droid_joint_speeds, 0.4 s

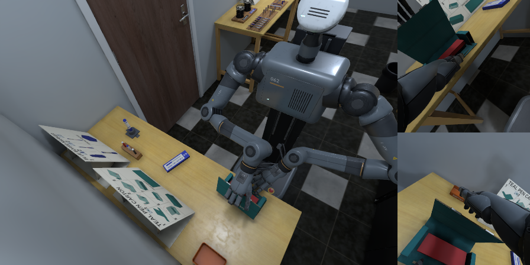R joints 34 25 -60 115 4 -92 78, 510 25 160, 7 8 -99, 100 -8 6, 0, tips 67 95 80, 27 81 105, 6 85 111, -16 79 105. L joints 21 61 -89 129 -17 -53 85, 315 64 4, -3 -8 -100, -91 41 0, 26, tips 58 -103 74, 33 -143 96, 6 -149 107, -22 -144 98. Torso joints 665. Base. Camera 784 109 1021, -41 -41 -81, -59 80 -10

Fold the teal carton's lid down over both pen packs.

[-0.03, -0.01, -0.03, -0.01, -0.03, -0.01, 0.03, 1.00, 0.000, 0.000, 0.000, 0.000, 0.000, 0.000, 0.000, 0.000, 0.000, 0.000, 0.000, 0.000, -0.03, -0.08, -0.01, -0.18, -0.07, 0.09, 0.05, 0.72, 0.000, 0.000, 0.000, 0.000, 0.000, 0.000, 0.000, -0.009, -0.011, 0.000, 0.000, 0.000, -0.001, 0.000, 0.000, 0.000]
